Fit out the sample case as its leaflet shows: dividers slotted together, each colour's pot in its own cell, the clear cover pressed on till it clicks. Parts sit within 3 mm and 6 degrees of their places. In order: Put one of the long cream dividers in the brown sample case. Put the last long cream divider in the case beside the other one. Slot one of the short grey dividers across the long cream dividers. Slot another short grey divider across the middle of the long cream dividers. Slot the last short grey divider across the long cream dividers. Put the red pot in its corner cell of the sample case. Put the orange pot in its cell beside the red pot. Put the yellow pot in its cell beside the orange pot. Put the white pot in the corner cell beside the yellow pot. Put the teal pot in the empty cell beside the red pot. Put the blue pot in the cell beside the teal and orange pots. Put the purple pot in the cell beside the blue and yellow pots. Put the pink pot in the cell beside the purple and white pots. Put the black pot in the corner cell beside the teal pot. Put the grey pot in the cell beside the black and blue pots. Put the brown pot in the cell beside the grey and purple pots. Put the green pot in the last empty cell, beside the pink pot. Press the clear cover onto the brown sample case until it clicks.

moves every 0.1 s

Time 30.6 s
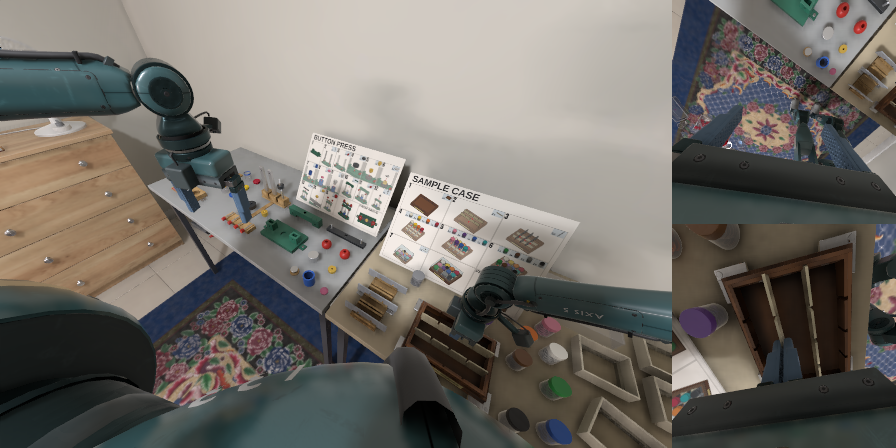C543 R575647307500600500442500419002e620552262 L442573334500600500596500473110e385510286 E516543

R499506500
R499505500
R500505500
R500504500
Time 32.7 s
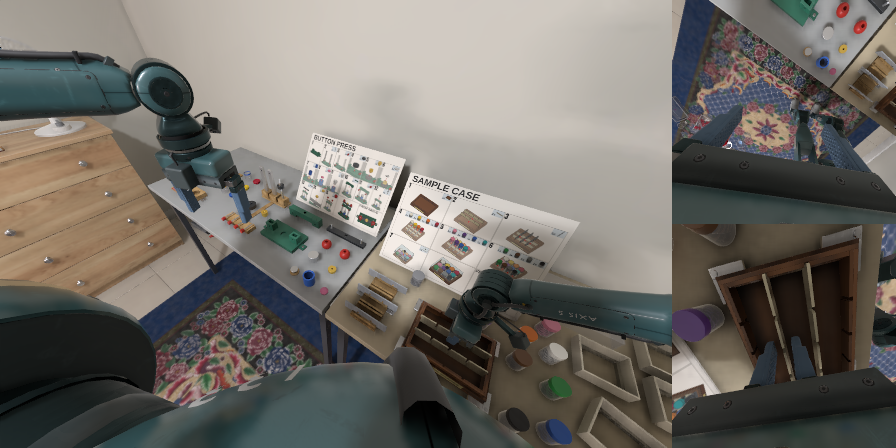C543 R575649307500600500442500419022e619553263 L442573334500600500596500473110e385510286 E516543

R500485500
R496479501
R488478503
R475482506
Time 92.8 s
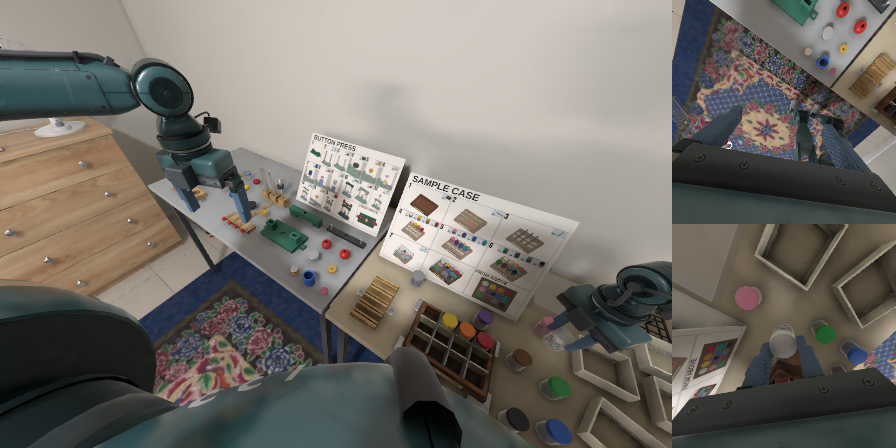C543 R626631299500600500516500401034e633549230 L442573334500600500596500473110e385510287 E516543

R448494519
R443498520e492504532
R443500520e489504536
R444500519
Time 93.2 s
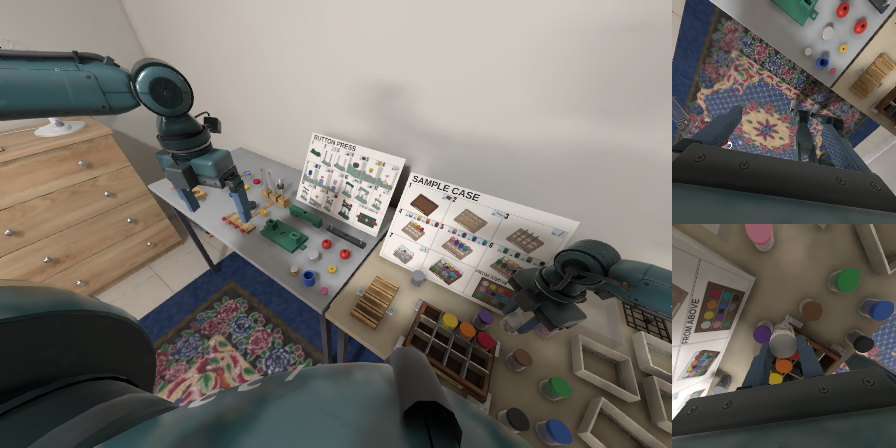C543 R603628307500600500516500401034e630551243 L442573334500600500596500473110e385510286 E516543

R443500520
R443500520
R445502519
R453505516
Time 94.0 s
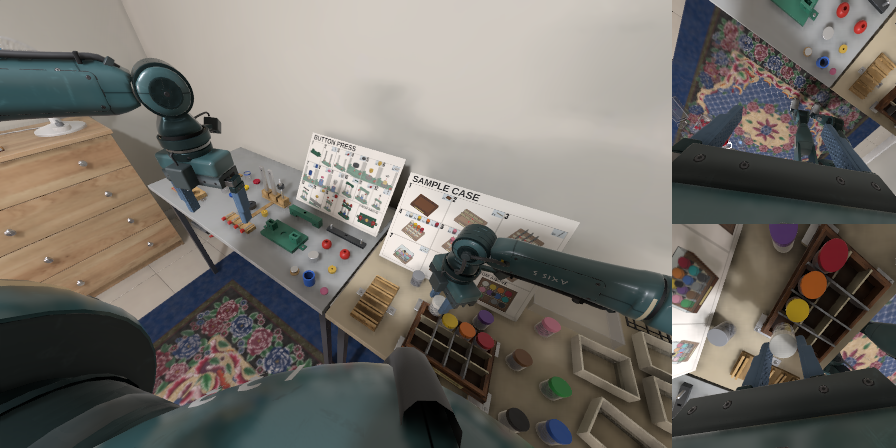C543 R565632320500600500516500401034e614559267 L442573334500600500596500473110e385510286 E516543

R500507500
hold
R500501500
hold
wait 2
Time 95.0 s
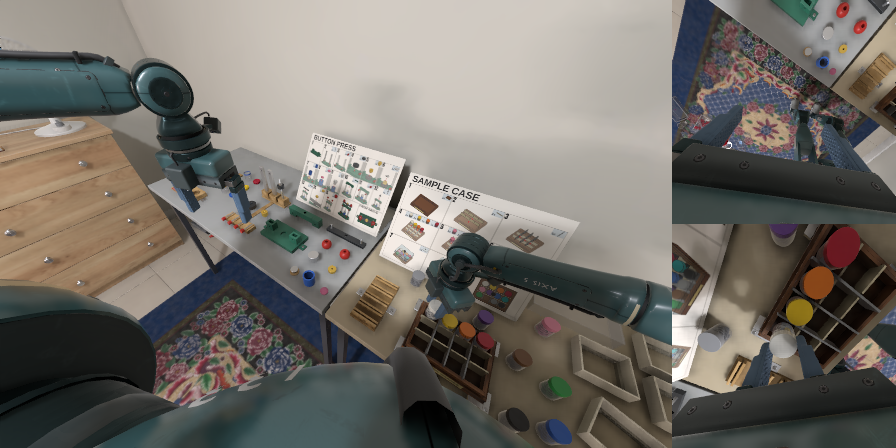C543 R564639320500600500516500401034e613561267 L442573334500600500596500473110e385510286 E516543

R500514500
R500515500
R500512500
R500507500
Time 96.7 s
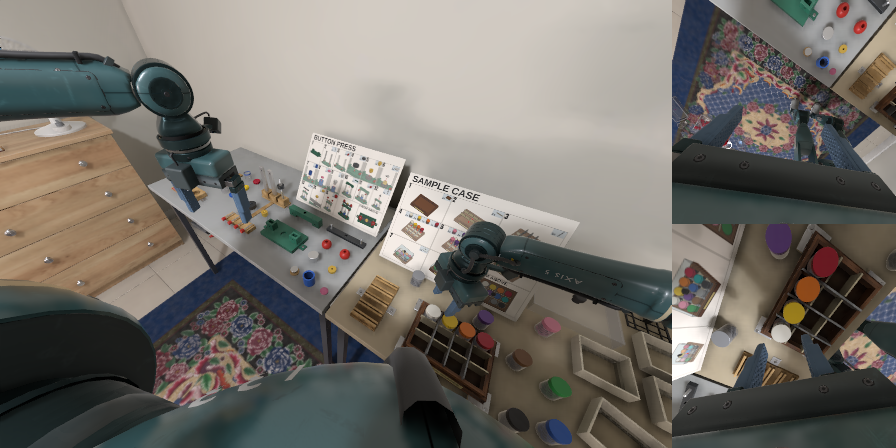C543 R568626318500600500512500401048e617555264 L442573334500600500596500473110e385510286 E516543

R534455479500509500500
R541462475499510500500
R546469472499509500500
R549474470499508500500
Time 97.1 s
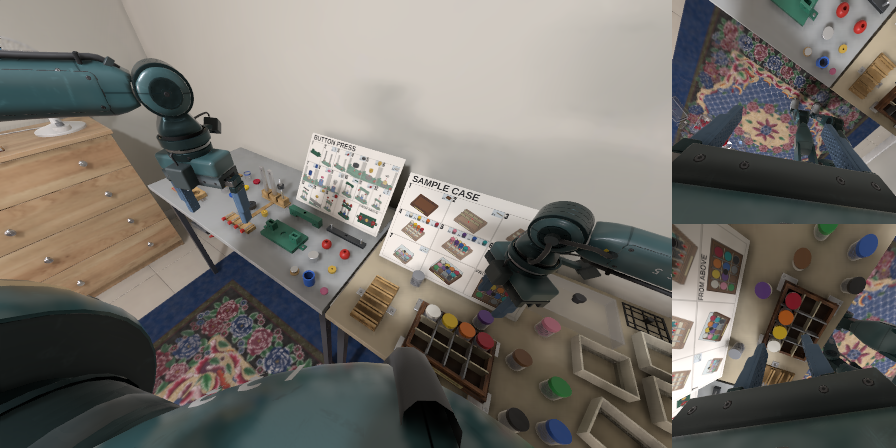C543 R585609308500600501499501400048e628546247 L442573334500600500596500473110e385510286 E516543

R550479469499509500500
R551482470500510499500
R551483469500510499500
R551483469499510500500
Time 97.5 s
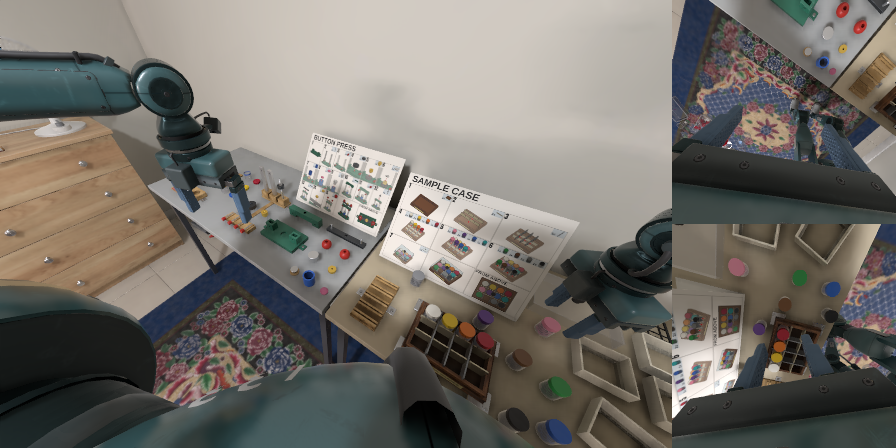C543 R606601294500600501485501401048e634542225 L442573334500600500596500473110e385510286 E516543

R552483469499510500500
R553483469499510500500
R551484469500510500500
R551483468500510499500
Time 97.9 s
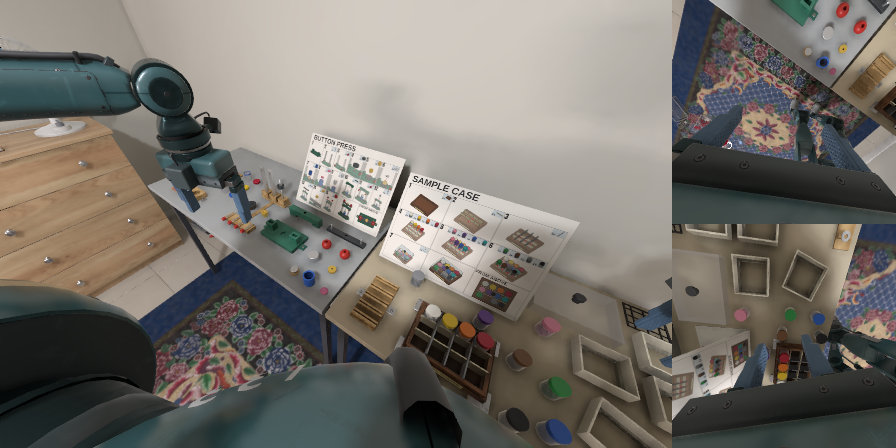C543 R629593281500600500470500405048e634540206 L442573334500600500596500473110e385510286 E516543

R551483469500509499500
R552483469499509500500
R551483470499509500500
R549484470500509499500e497501488
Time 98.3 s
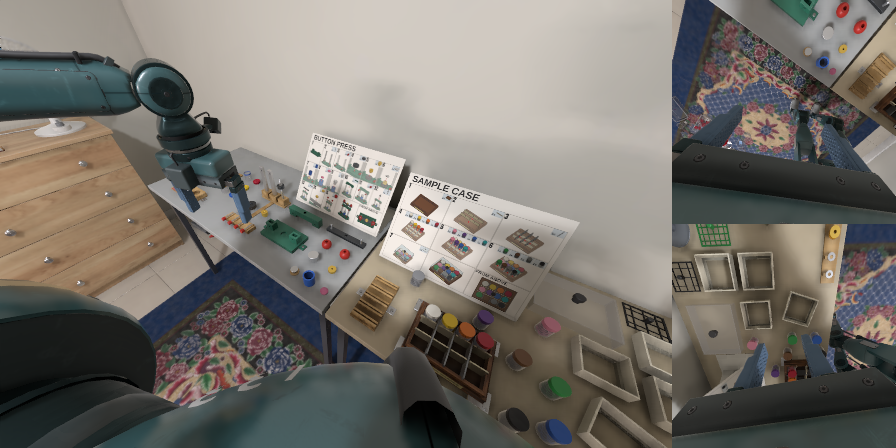C543 R648587269500600500459500409048e631538196 L442573334500600500596500473110e385510286 E516543

R542486474500508499500e499502492
R531490481500506500500e500501497
R518494490
R508498496499501499500
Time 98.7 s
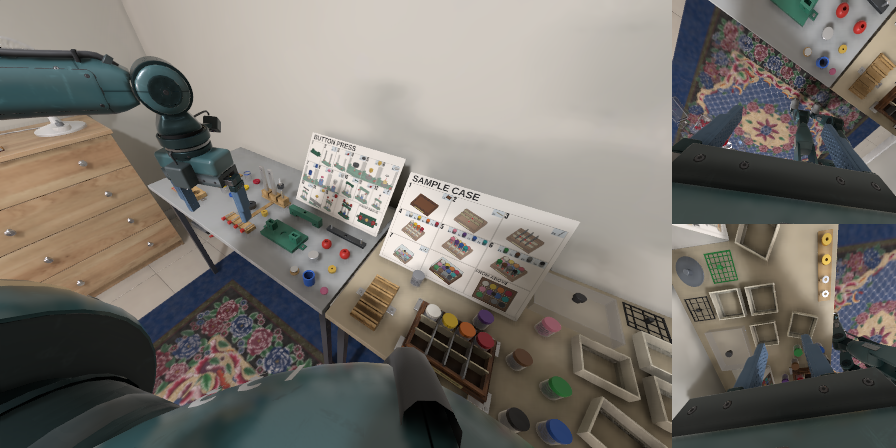C543 R664581259499600501449500414048e630539193 L442572334500600500596500473110e385510286 E516543

hold
hold
hold
E493500
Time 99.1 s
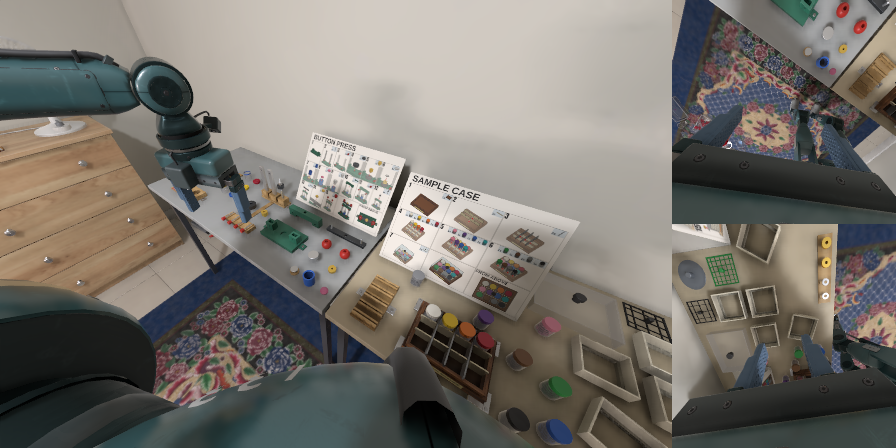C543 R665581259500600500449500414048e631539194 L442572334500600500596500473110e385510286 E516543

E471500
E440500
E406500
E378501
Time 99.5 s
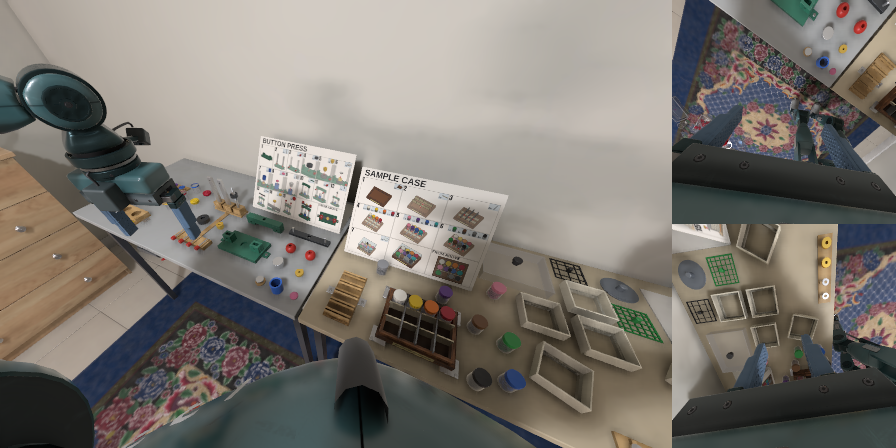C543 R651581301500600500474500403048e635539230 L416572315500600500600500499110e374510254 E501543

E361501
E358501
E368501
E391500
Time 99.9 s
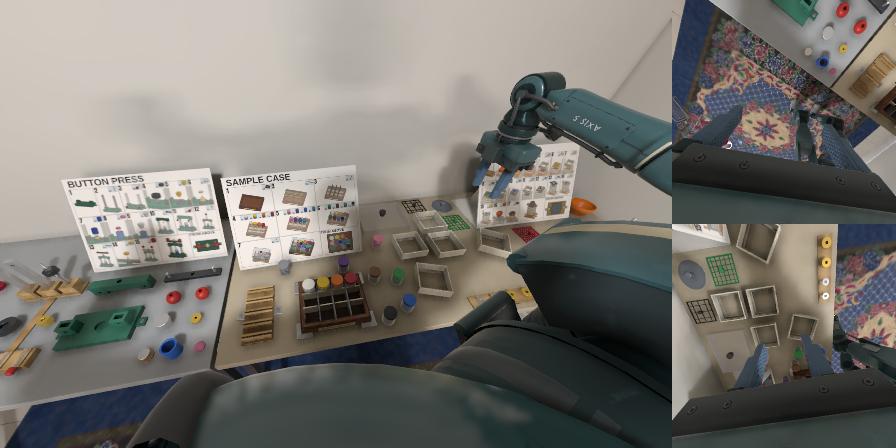C543 R585581373500600500532500405048e612538305 L383572253500600500583500555110e382510179 E467543

E424500
hold
hold
hold
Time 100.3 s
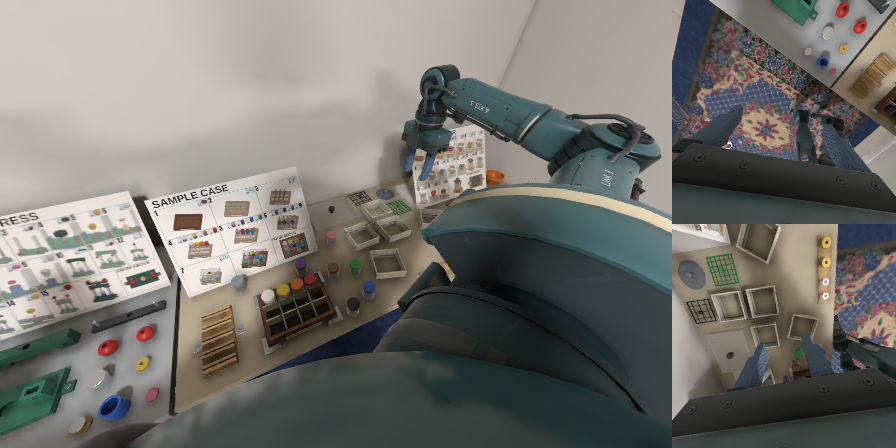C543 R555581387500600500550500414048e595538325 L380572230500600500571500571110e394510156 E455543

hold
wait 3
B500499503
B501498514
B503495531
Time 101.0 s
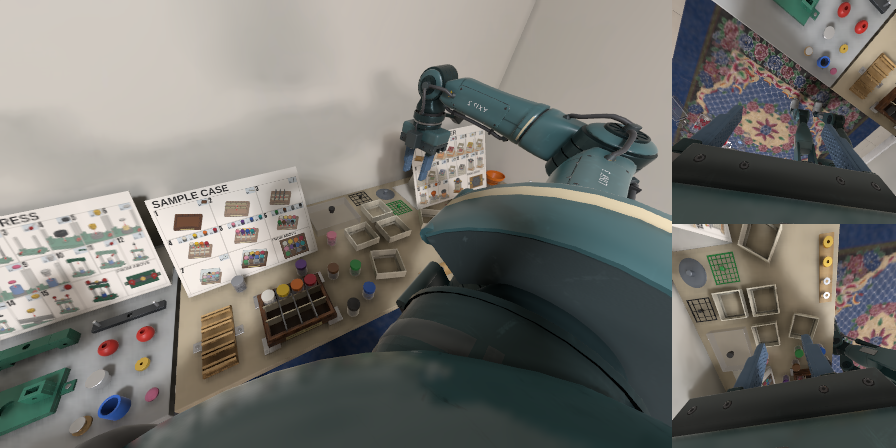C543 R554581387500600500551500414048e594538326 L380572229500600500571500571110e394510156 E455543

B505493547
B507491559
B507490565
B507489566
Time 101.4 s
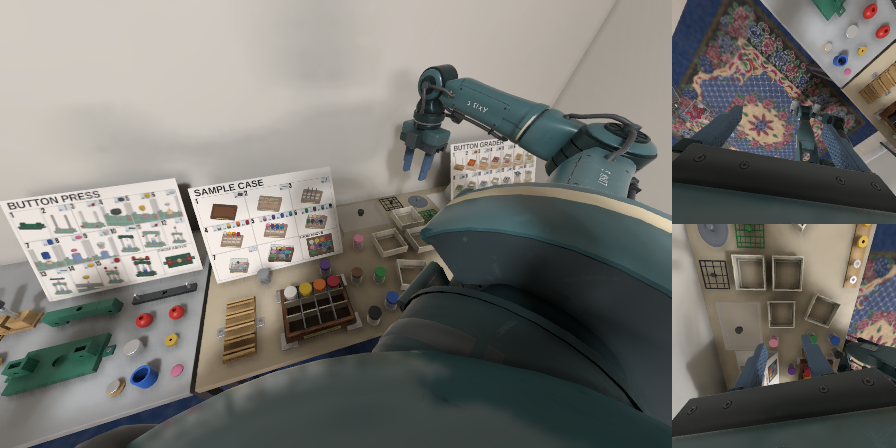C543 R554581387500600500551500414048e594538326 L380572229500600500571500571110e394510156 E455543

B507490563
B506491555
B504493542
B503496526
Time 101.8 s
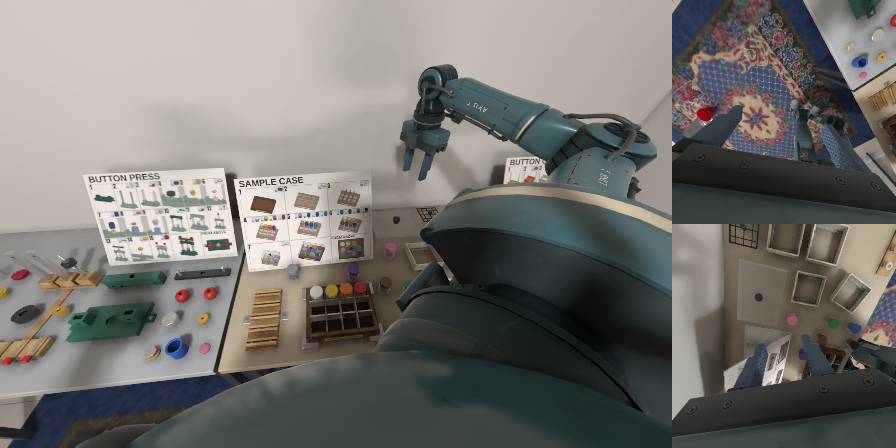C543 R554581387501600500551500414048e594538326 L380572229500600500571500571110e394510156 E455543

hold
B500500501
B500500501
B500500504
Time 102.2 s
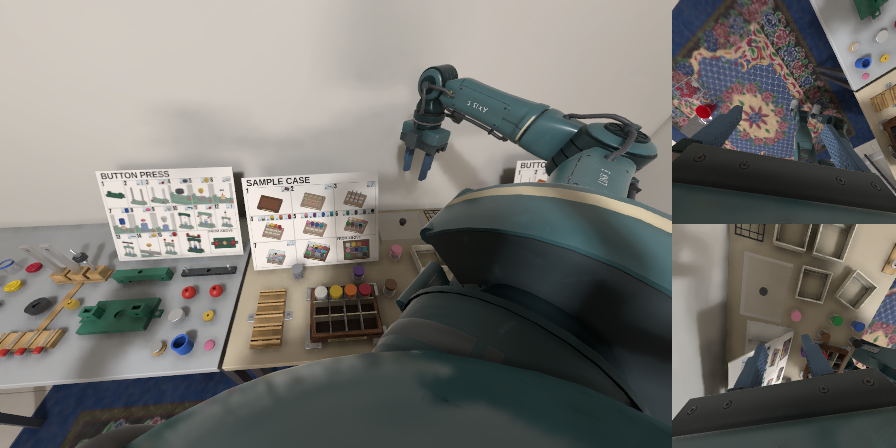C543 R554581387500600500551500414048e594538326 L380572229500600500571500571110e394510156 E455543

R500500500 B501499506
B501499507
B501498509
B501498510
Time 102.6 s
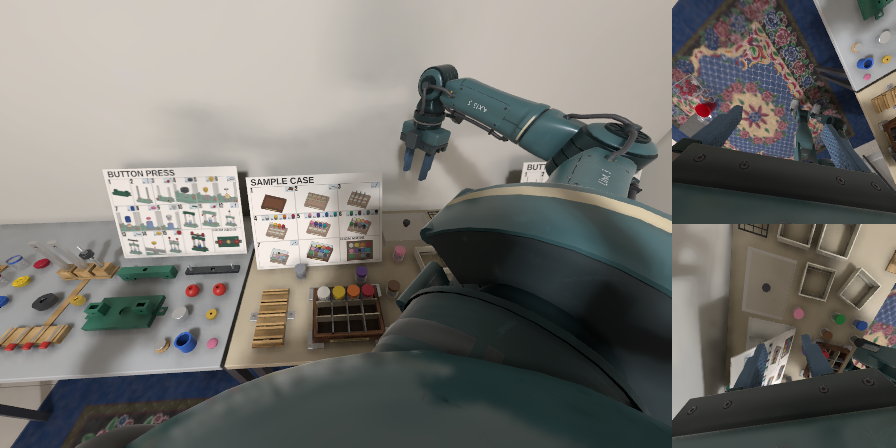C543 R554581387500600500551500414048e594538325 L380572229500600500571500571110e394510156 E455543

B501498511
B501498512
B501498514
B501498515
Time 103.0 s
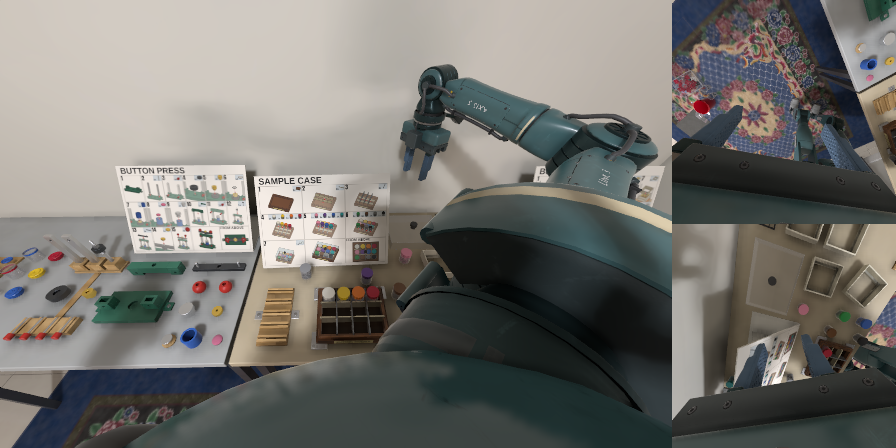C543 R554581387500600500551500414048e594538326 L380572229500600500571500571110e394510155 E455543

B502498515
B502497516
B502497517
B501497517
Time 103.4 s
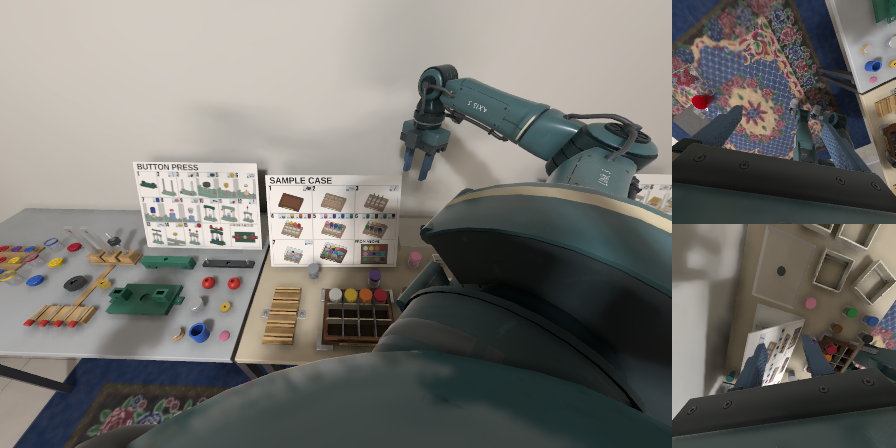C543 R554581387500600500551500414048e594538325 L380572229500600500571500571110e394510156 E455543

B502497517
B502497517
B502498517
B502498518
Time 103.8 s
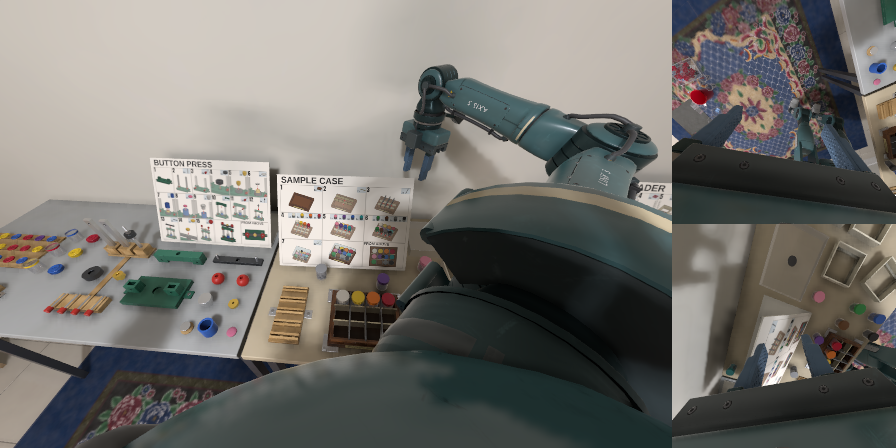C543 R554581387500600500551500414048e594538326 L380572229500600500571500571110e394510155 E455543

B502497518
B501497518
B501497517
B502497516
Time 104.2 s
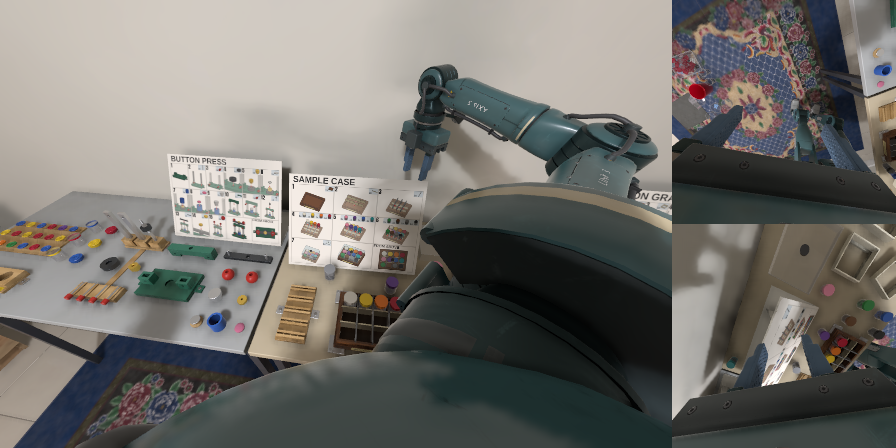C543 R554581387500600500551500414048e594538325 L380572229500600500571500571110e394510156 E455543

B502497515
B501498515
B501498514
B501498512
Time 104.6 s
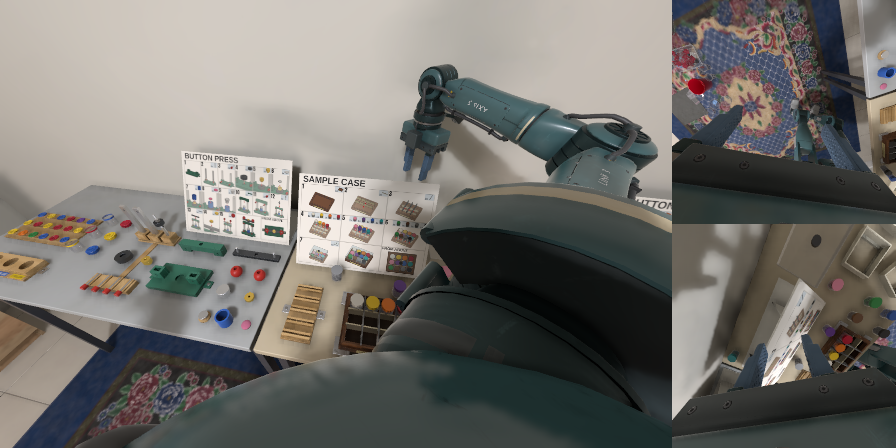C543 R554581387500600500551500414048e594538326 L380572229500600500571500571110e394510156 E455543

B501498511
B501498510
B501499509
B501499508
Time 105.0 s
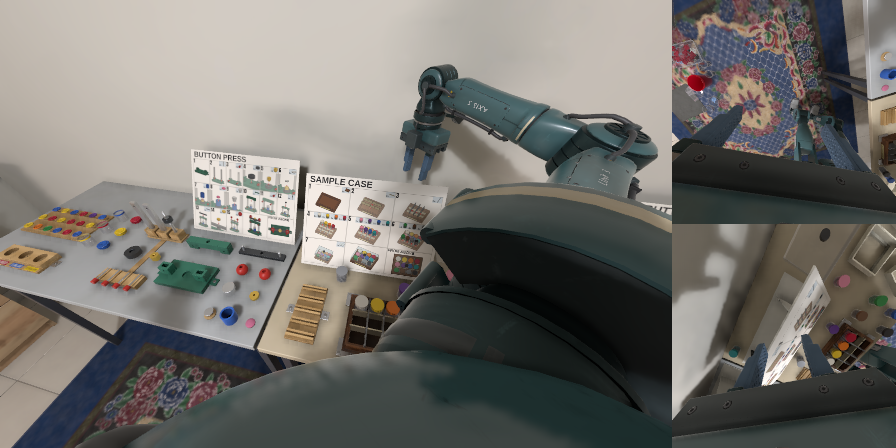C543 R554581387500600500551500414048e594538326 L380572229500600500571500571110e394510156 E455543

B501499506
B501499505
hold
B500500502
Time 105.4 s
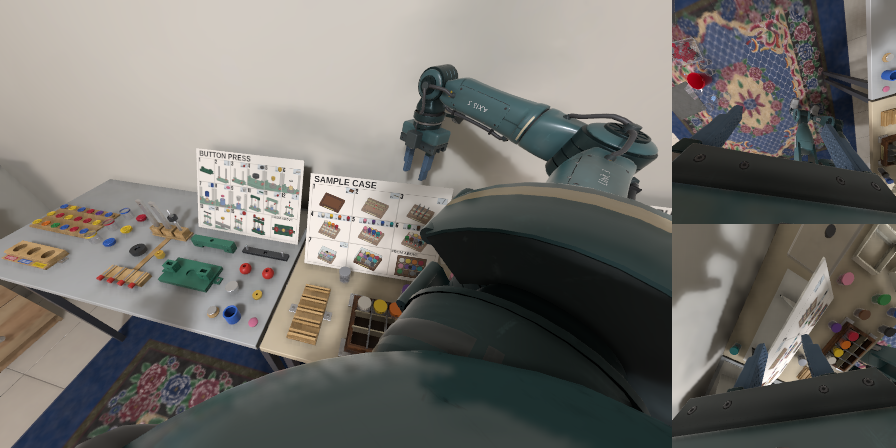C543 R554581387500600500551500414048e594538325 L380572229500600500571500571110e394510156 E455543

hold
hold
hold
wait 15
B500500501
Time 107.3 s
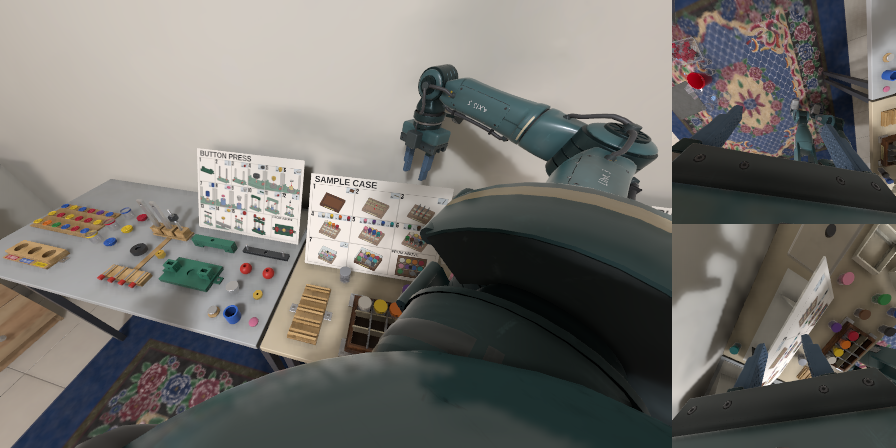C543 R554581387500600500551500414048e594538326 L380572229500600500571500571110e394510156 E455543

B497498508
B493494521
B489490536
B486487549
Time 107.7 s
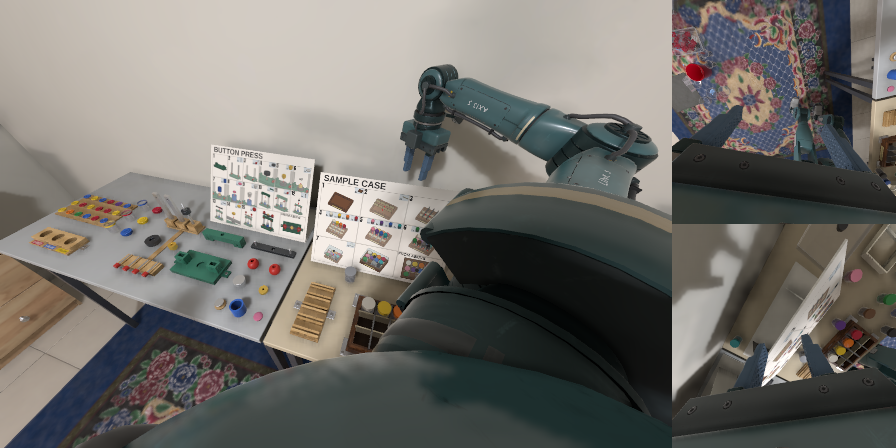C543 R554581387500600500551500414048e594538326 L380572229500600500571500571110e394510156 E455543

B483484559
B480482566
B479480572
B478480574
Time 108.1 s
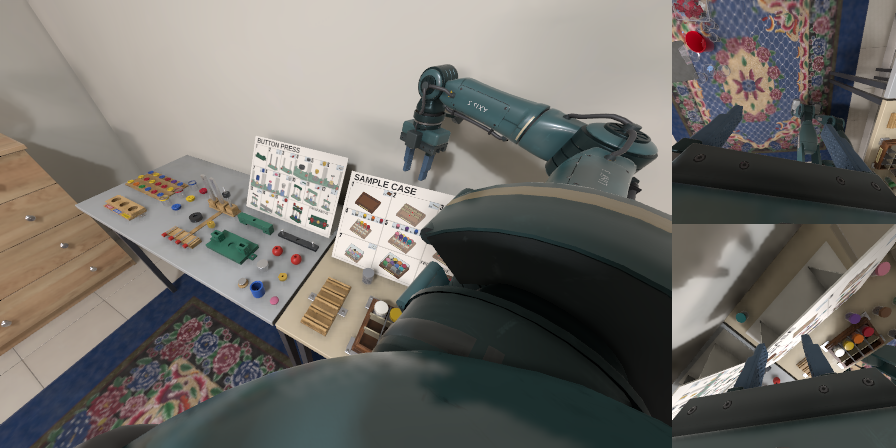C543 R554581387500600500551500414048e595538323 L380572229500600500571500571110e390510159 E455543

B479480573
B480481569
B482483562
B485486553
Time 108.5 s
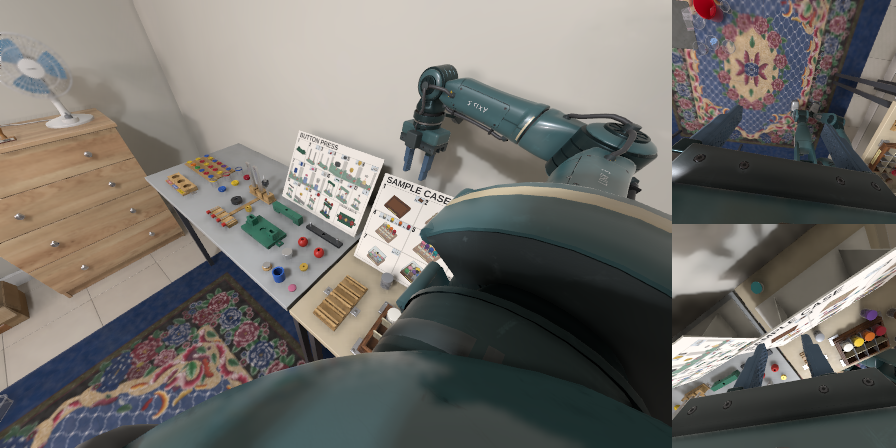C543 R554581387500600500551500414048e595538324 L380572229500600500571500571110e391510158 E455543

B488489541
B492493528
B496497514
hold
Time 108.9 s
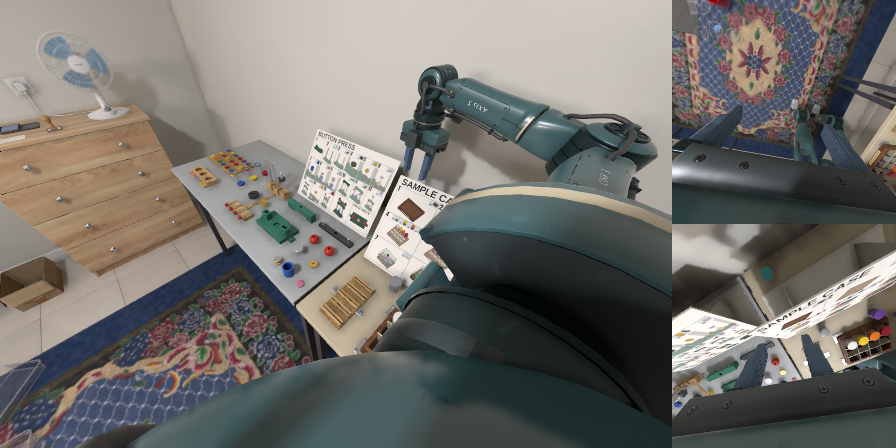C543 R554581387500600500551500414048e594538326 L380572229500600500571500571110e394510156 E455543

hold
hold
hold
R505500508500502500500
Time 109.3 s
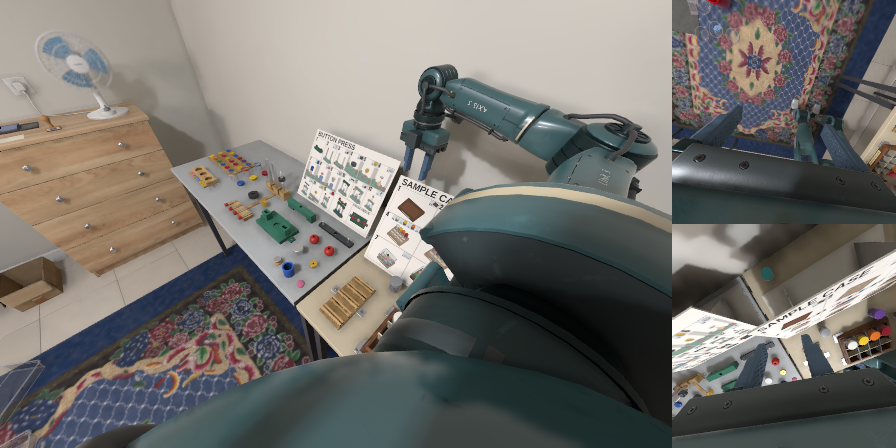C543 R555581388500600500550500414048e594538326 L380572229500600500571500571110e394510156 E455543

R511500516500504500500
R517501525500505500500
R521502531500506500500
R522506532500507500500
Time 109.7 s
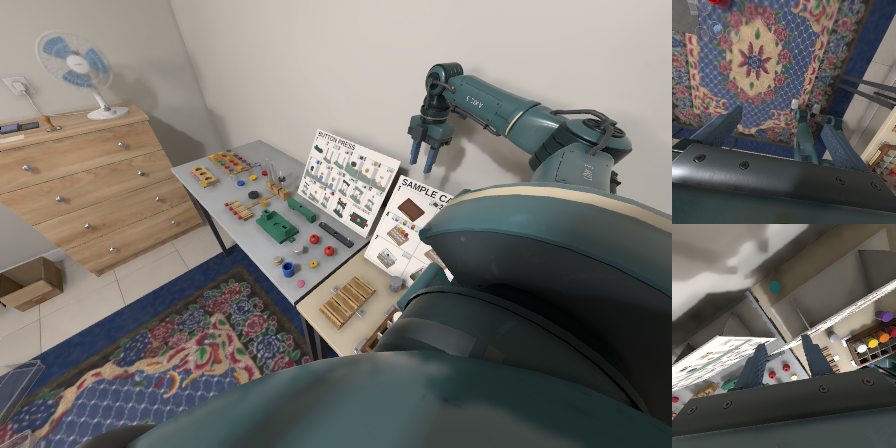C543 R562581399500600499543500410048e590538330 L380572229500600500571500571110e394510156 E455543

R521510530501508500500
R517513524501507500500
R512514516501505500500
R506510508
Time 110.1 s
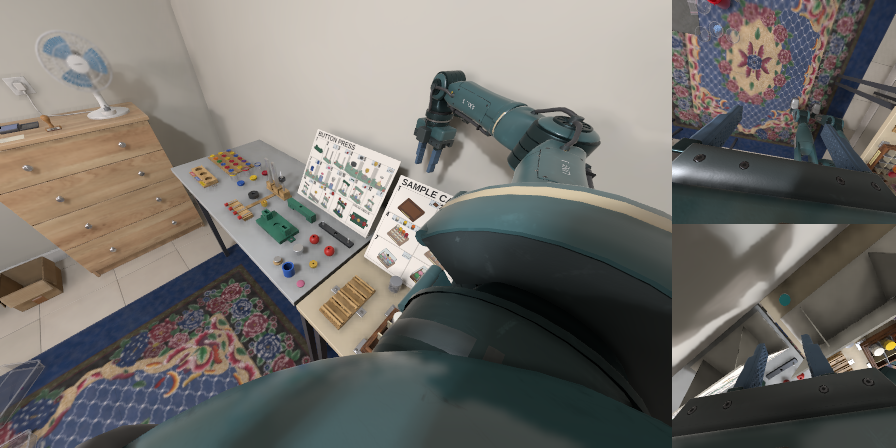C543 R569587408500600500535500406048e584539335 L380572229500600500571500571110e394510156 E455543

hold
hold
hold
hold
R500508500500501500500
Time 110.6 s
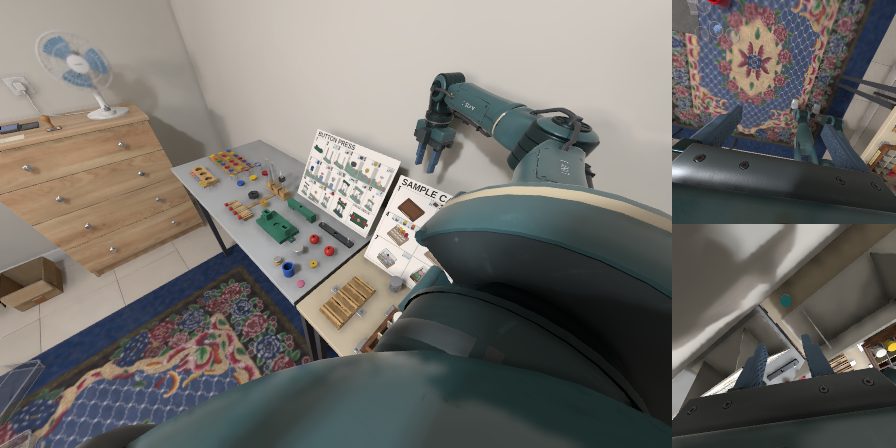C543 R569587408500600500535501406048e584539335 L380572229500600500571500571110e394510156 E455543

R501517500
R502523500499502500500
R502525500500503499500
R501525500500503499500
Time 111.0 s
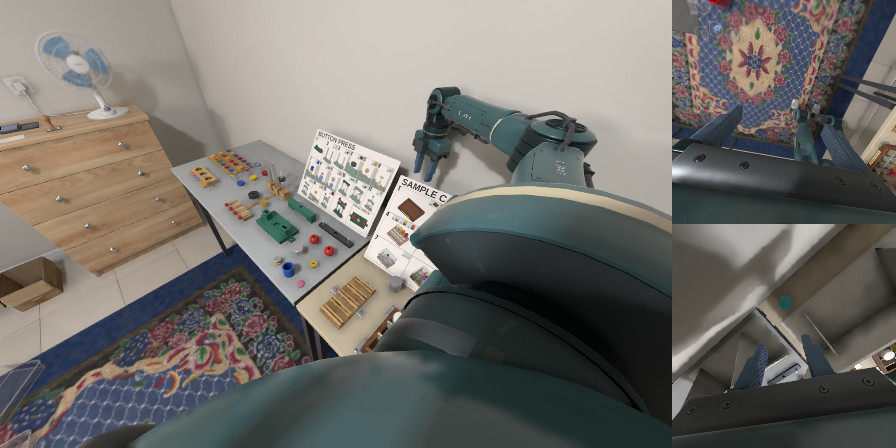C543 R569596408500600500532500405048e584540335 L380572229500600500571500571110e394510156 E455543

R501524499500503500500
R501524500500503500500
R501524500500503500500
R500522501500503500500
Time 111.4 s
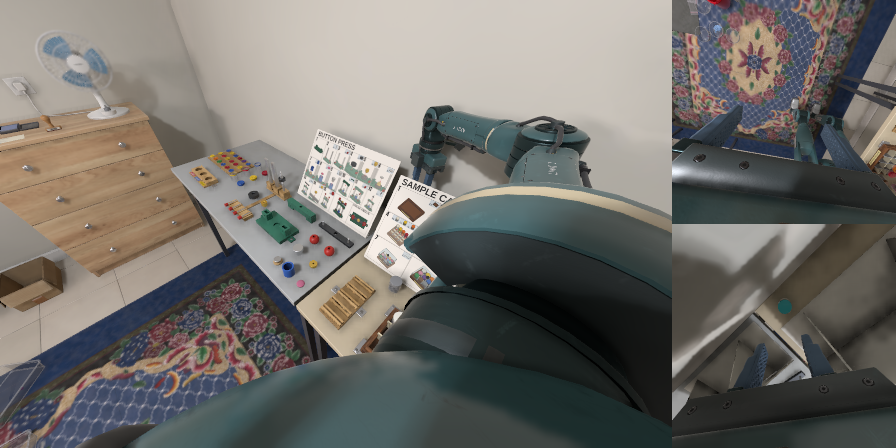C543 R570606408501600500528500404048e583542335 L380572229500600500571500571110e394510156 E455543

R500518502
R500516502500502500500
R499516503500502500500
R499515503500502500500
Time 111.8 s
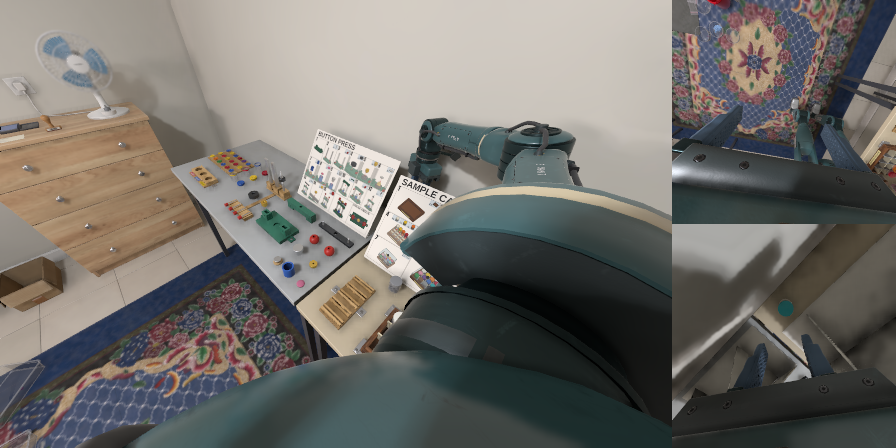C543 R570614409501600500524499403048e581544337 L380572229500600500571500571110e394510156 E455543

R498515504
R498515503500501500500
R499515503
R499515502
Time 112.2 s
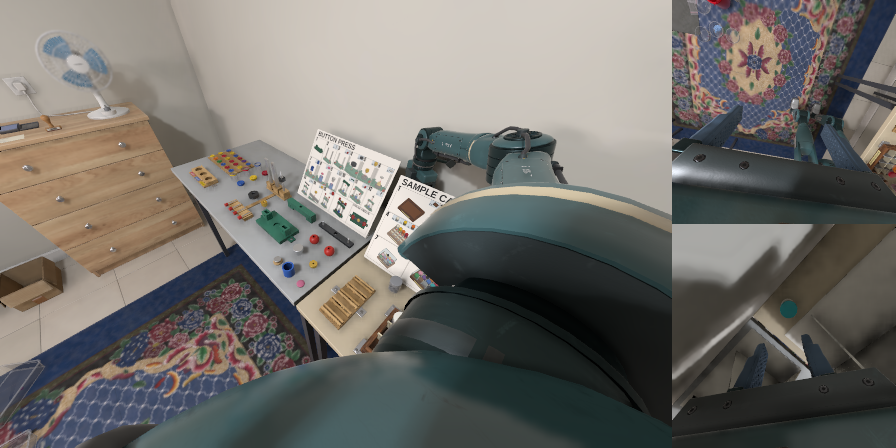C543 R569621411501600500523499403048e578546339 L380572229500600500571500571110e394510156 E455543

R499516501
R499516499
R500515498
R500514497
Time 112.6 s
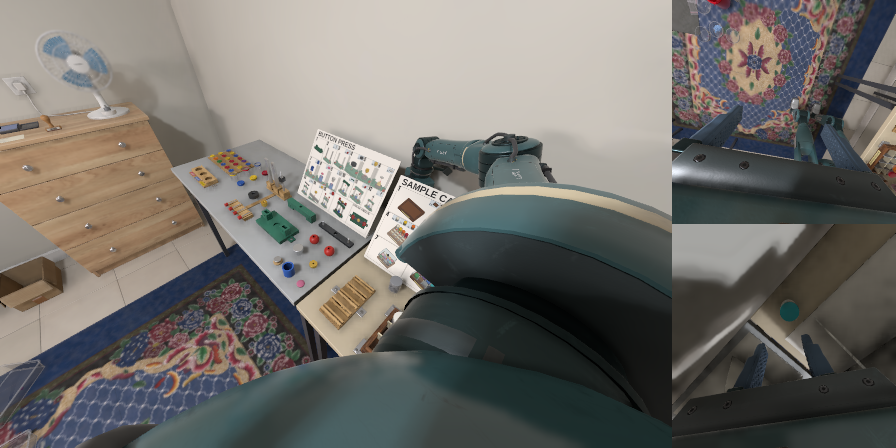C543 R569627410501600500523499403048e576549340 L380572229500600500571500571110e394510156 E455543

R501515496
R503516495
R505516495
R508516495
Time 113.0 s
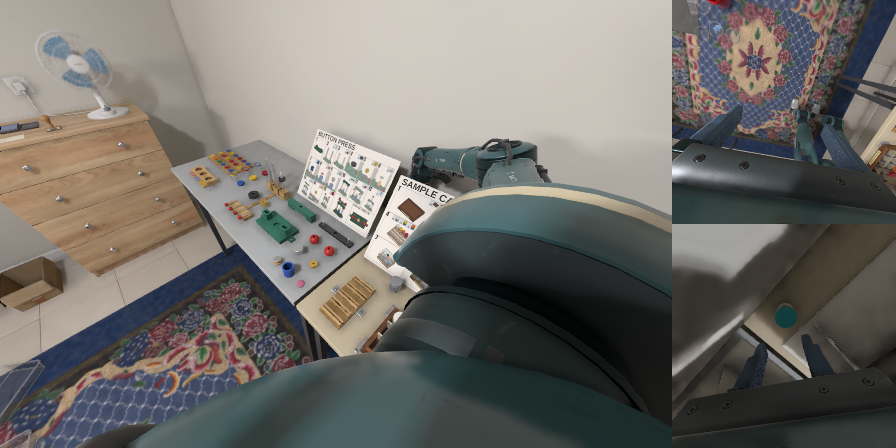C543 R570634408501600500523500403048e575551340 L380572229500600500571500571110e394510156 E455543

R509516496
R510516496
R509514496e497501501
R506508497e499500501
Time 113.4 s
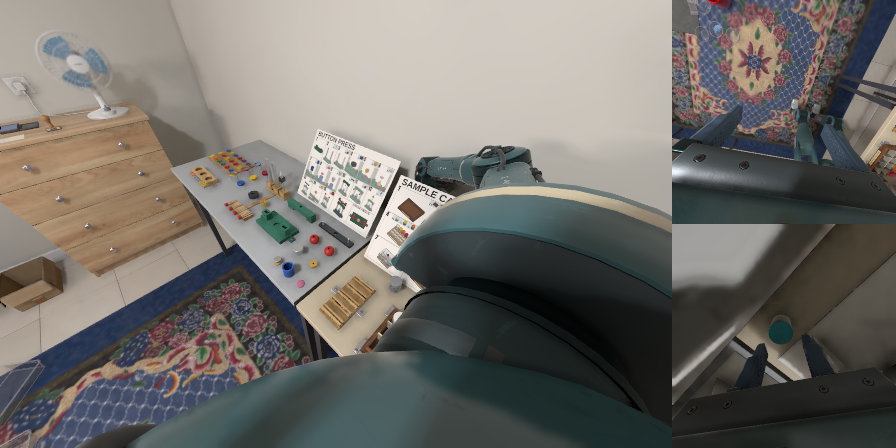C543 R573640407501600500523499403048e575553340 L380572229500600500571500571110e394510156 E455543

hold
hold
R500500500
hold
hold
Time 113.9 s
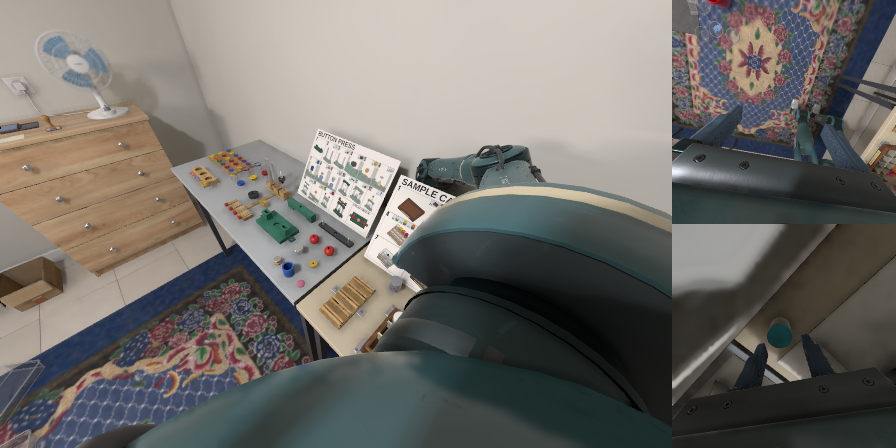C543 R574641406501600500523500403048e575552340 L380572229500600500571500571110e394510156 E455543

R501505503500499499500
R503510504
R502512503500499499500
R501511501501499500500
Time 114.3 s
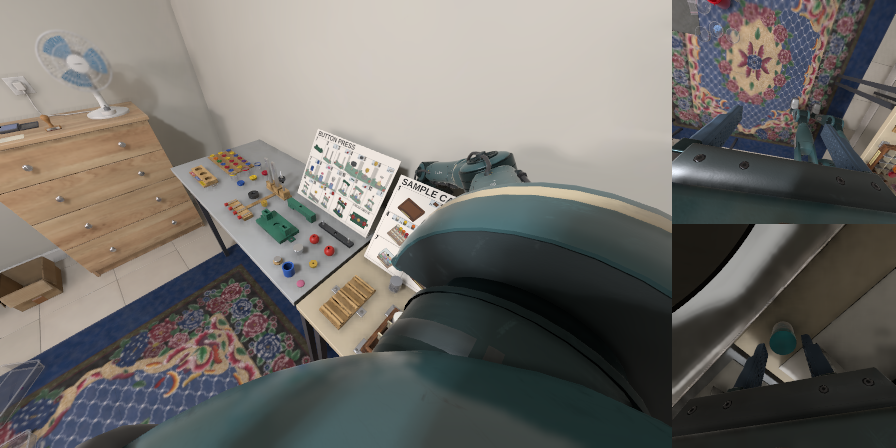C543 R575645408502600500524499403048e571556341 L380572229500600500571500571110e394510156 E455543

R500507500
hold
hold
R501500500
R501500500500500500460
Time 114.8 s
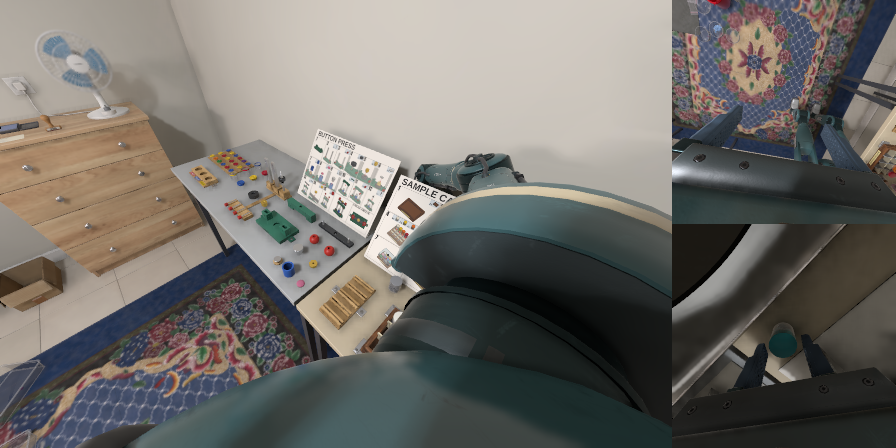C543 R575646408502600501525500403048e571557341 L380572229500600500571500571110e394510156 E455543

R500500500500500500460
R500500500500500500460
R500500500500500500464
R500499500
